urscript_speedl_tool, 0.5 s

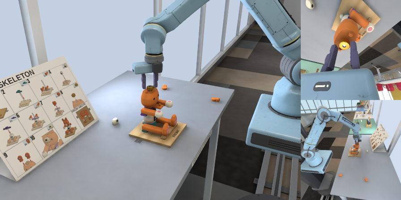R 13 404 956, 0 100 0, 95 0 32, 33. Camera 599, 0 44 90, 100 0 0

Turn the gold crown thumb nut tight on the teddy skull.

speedl(in_tool([0.022, -0.011, 0.000, -0.01, 0.01, -1.77]), a=5)
rq_move(137)
